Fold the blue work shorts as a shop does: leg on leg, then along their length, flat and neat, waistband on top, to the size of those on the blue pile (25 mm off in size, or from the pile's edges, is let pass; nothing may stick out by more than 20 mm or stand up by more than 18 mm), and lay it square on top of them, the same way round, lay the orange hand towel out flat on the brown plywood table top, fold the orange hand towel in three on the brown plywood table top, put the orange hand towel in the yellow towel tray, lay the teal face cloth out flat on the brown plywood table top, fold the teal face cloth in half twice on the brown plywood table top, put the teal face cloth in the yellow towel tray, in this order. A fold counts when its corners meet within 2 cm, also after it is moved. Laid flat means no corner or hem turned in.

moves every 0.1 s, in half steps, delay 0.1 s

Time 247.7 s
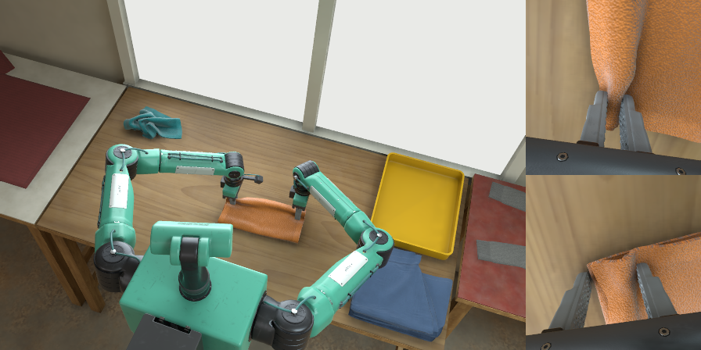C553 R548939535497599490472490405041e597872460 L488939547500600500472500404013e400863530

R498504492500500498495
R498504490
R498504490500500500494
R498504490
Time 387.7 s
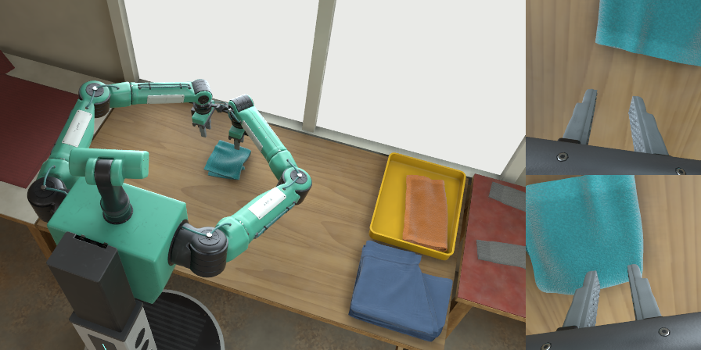C553 R488921599498600502535499593029e537872518 L455920615503600499467501406034e366845585

R441496474498502498500 L424492492502500504500e436488504
R445498476498500498500 L430496488e440492502
R447502479 L437498482500500502500
R447508479 L439502474
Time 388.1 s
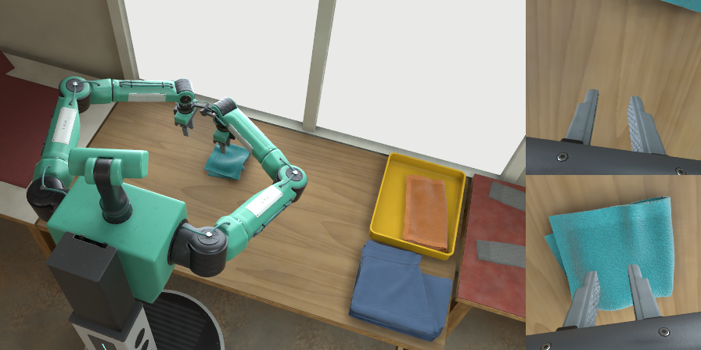C553 R476921594500600501536499593029e533874520 L440919613501600501467501406031e351842585

R451514481 L439504468
R452518483 L441506464
R458520485 L451506465
R468516487 L461506469
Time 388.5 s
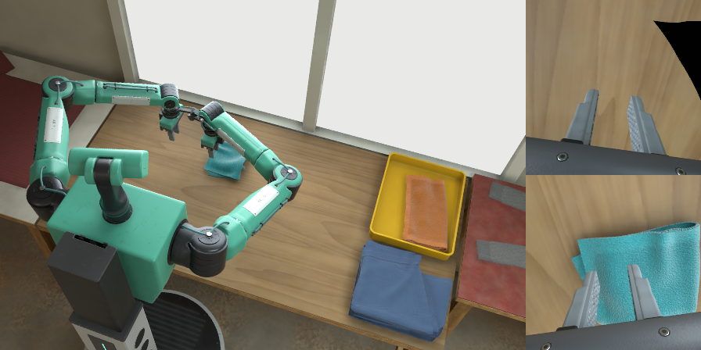C553 R465924590500600500536500593029e529877522 L427920607500600501467501406031e338842584

R478510491 L475504479
R488506494 L486502486
R496502496 L494500492e502494500
Le502494500
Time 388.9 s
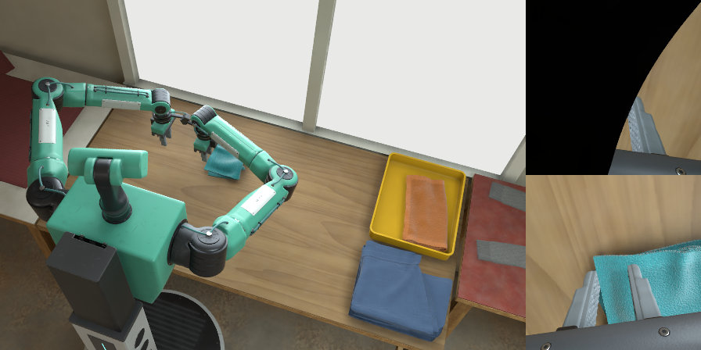C553 R461927589500600500536500593029e528878523 L422921603500600500467500406031e334842583

R500498498
hold
hold
hold
L502498498
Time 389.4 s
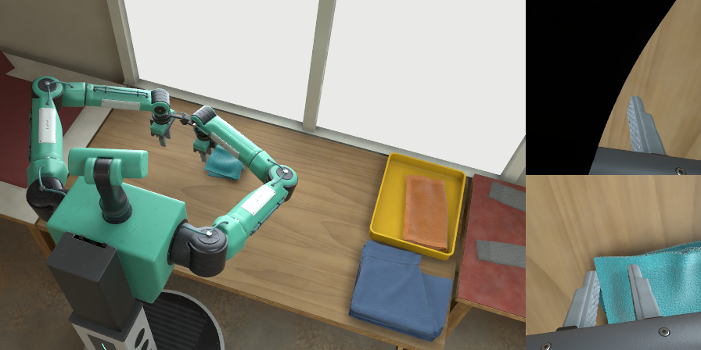C553 R461927589500600500536500593029e528878523 L422921603500600500467500406031e334842583

L504498496
hold
hold
hold
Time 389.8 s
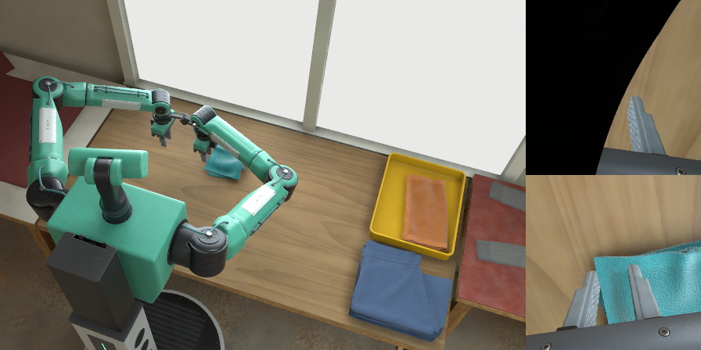C553 R461927589500600500536500593029e528878523 L423921602500600500467500406031e335842583

R500502498
R500506496502500498497
R500514496
R498522494
R498532494504498500500
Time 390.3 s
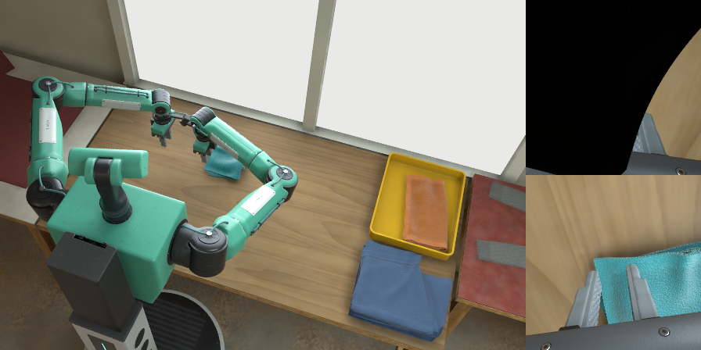C553 R461929589501600501536499593026e527879523 L423921602500600500467500406031e335842583

R500538496506498498500
R502534498
R500528498
R500518496
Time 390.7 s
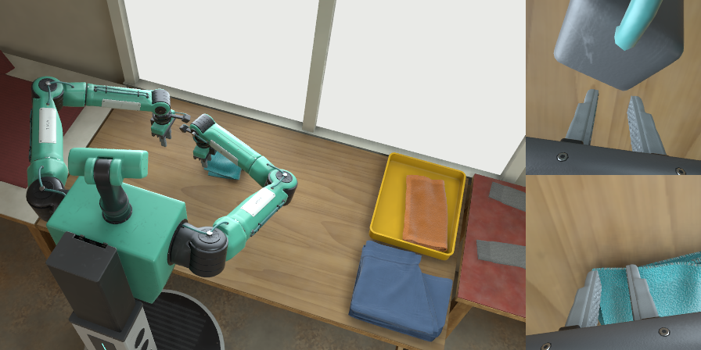C553 R461936588502600504535496593026e527883521 L423921602500600500467500406031e335842583

R500510498
R500504498
hold
hold
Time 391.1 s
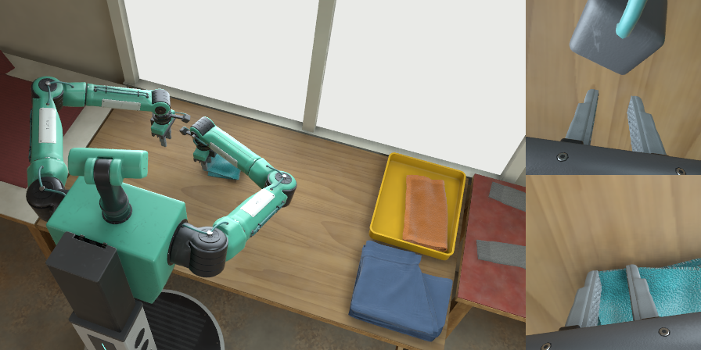C553 R460939588502600504535496593026e527883521 L423921602500600500467500406031e335842583

hold
hold
R500502498
hold
hold
hold
R500502498
hold
R500504498
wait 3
R502502496502500500500
R502504496506498500500
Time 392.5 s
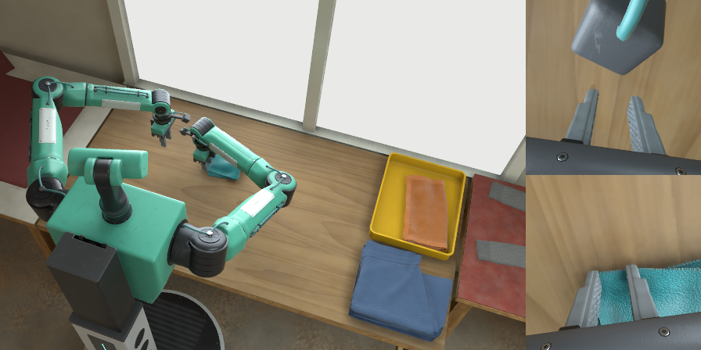C553 R460939588502600505535495593026e527884521 L422921602500600500467500406031e335842583

R502504496508498498500
R500504496508500496500
R500504498506500498500
R500504498504500500500
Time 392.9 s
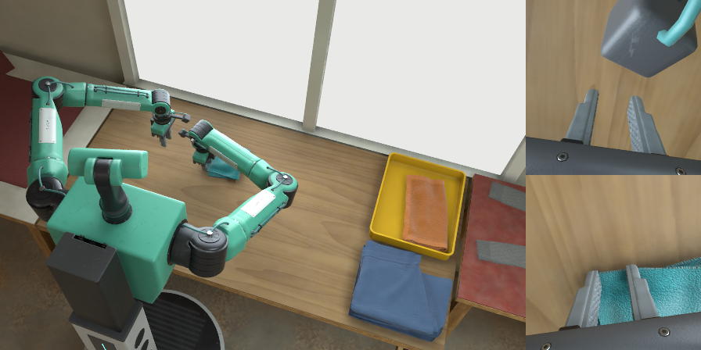C553 R460939588504599510534489593026e528884520 L422921602500600500467500406031e335842583

R500504498502500500495
R502502500502500498500
R502502502504500498495
R502502504506500498500
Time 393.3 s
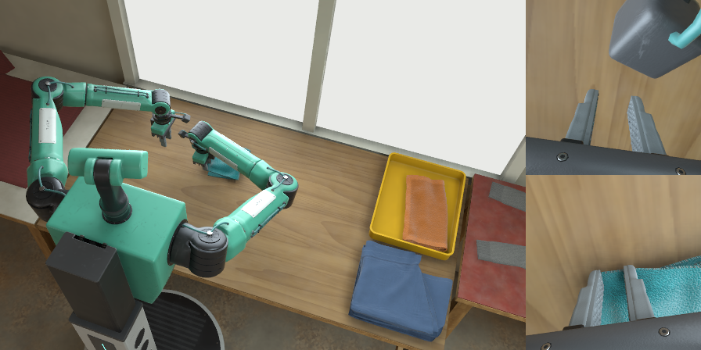C553 R461939589505599513534486593016e529884520 L422921602500600500467500406031e335842583

R502502504506500498496
R504502504508500498500
R504502504506500498494
R504502506502500500494
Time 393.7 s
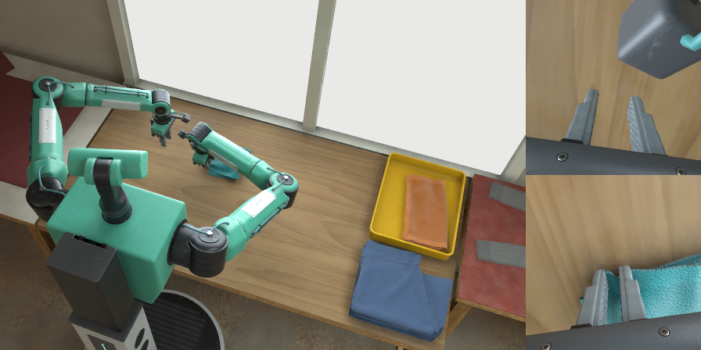C553 R461939590506598517534482592005e529884520 L422921602500600500467500406031e335842583

R504500506
hold
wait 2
R500496500 L502498498
R502488500498500500500 L504498498
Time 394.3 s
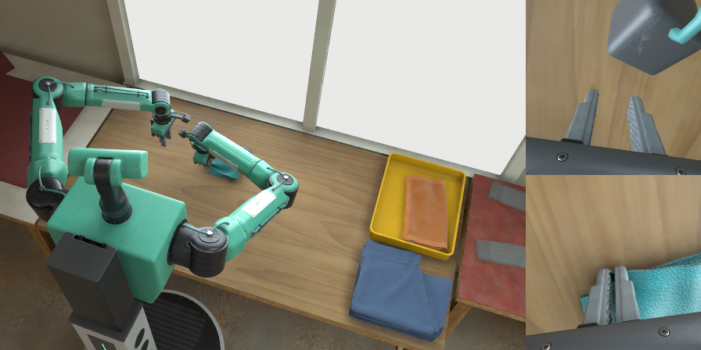C553 R461939591506598517534482592005e529884520 L423921602500600500467500406031e335842583

R504474500494500502500 L508498496
R506460498490500504500 L514498494
R514450498490500506500 L522498489
R524448499490498508500 L530500485500498500500
